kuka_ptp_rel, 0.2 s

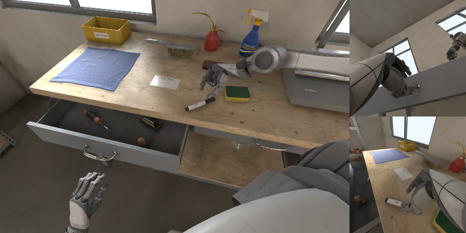R joints -14 91 -2 110 -77 29 -160, 495 -401 226, 7 50 -86, 99 -10 2, 19, tips 15 26 134, 16 75 135, 7 47 80, -11 43 72. L joints 11 40 -61 86 -140 -60 -172, 445 60 53, 62 -77 -14, -24 -2 -97, 32, tips 15 -26 134, 25 -75 135, 6 -75 135, -11 -75 131. Torso joints 721. Camera 120 -41 669, 56 -33 -76, -51 -86 0

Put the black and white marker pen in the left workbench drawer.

R: PTP_REL {A1 2.75, A2 -1.73, A3 -4.46, A4 -0.24, A5 -3.66, A6 -1.39, A7 1.93}
R: GRIP(18.5)
L: GRIP(32.6)
